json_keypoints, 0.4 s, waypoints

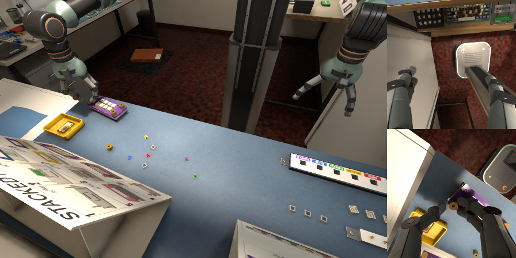R 402 -480 54, 0 0 -100, -58 81 0, 20, tips 0 -19 146, 12 18 146, -12 18 146. L 173 262 62, -1 -1 -100, -13 -99 1, 126, tips 0 75 145, 12 -74 147, -12 -74 147. Base. Camera 749 74 471, -61 -27 -75, -37 93 -3
{"right": {"points": [401.6, -480.5, 174.5, 413.4, -496.6, 54.5, 390.2, -464.2, 54.5], "thumb": [0.0, -18.7, 145.5], "index": [11.5, 18.5, 146.2], "middle": [-11.5, 17.9, 146.5]}, "left": {"points": [173.7, 263.2, 182.3, 163.3, 190.1, 62.8, 182.4, 334.9, 61.8], "thumb": [0.0, 75.1, 145.4], "index": [11.5, -74.1, 146.5], "middle": [-11.5, -74.1, 146.5]}, "base": [0.0, 0.0, 0.000]}

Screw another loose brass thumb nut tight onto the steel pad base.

{"right": {"points": [403.6, -479.1, 168.9, 422.4, -485.1, 48.9, 384.3, -472.4, 49.0], "thumb": [0.0, -18.5, 145.6], "index": [11.5, 18.8, 146.1], "middle": [-11.5, 17.8, 146.5]}, "left": {"points": [173.7, 263.4, 182.3, 163.2, 190.1, 62.9, 182.4, 334.9, 61.8]}, "base": [0.0, 0.1, 0.000]}
